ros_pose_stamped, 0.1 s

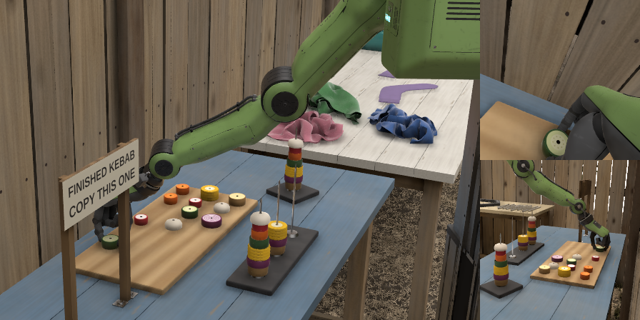R 618 -293 33, 11 17 -98, 84 -54 0, 20, tips 15 23 124, 15 71 125, 7 43 72, -10 40 64. Base. Camera 485 1280 802, -8 -93 -35, -100 8 3
pose: {position: {x: 0.6181, y: -0.2930, z: 0.0332}, orientation: {x: -0.873, y: -0.476, z: -0.090, w: 0.050}}
gripper: {position: 0.0197}
thumb: {thumb_x: 0.0150, thumb_y: 0.0226, thumb_z: 0.1243}
index: {index_x: 0.0153, index_y: 0.0715, index_z: 0.1250}
middle: {middle_x: 0.0066, middle_y: 0.0432, middle_z: 0.0719}
ring: {ring_x: -0.0104, ring_y: 0.0401, ring_z: 0.0637}
base: {forward: 0.0000, left: 0.0000, turn_left: 0.000}

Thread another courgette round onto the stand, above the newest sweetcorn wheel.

pose: {position: {x: 0.6127, y: -0.2928, z: 0.0521}, orientation: {x: -0.875, y: -0.473, z: -0.091, w: 0.049}}
gripper: {position: 0.0047}
thumb: {thumb_x: 0.0161, thumb_y: 0.0314, thumb_z: 0.1234}
index: {index_x: 0.0159, index_y: 0.0638, index_z: 0.1235}
middle: {middle_x: 0.0066, middle_y: 0.0432, middle_z: 0.0690}
ring: {ring_x: -0.0104, ring_y: 0.0401, ring_z: 0.0608}
base: {forward: -0.0002, left: 0.0000, turn_left: 0.000}
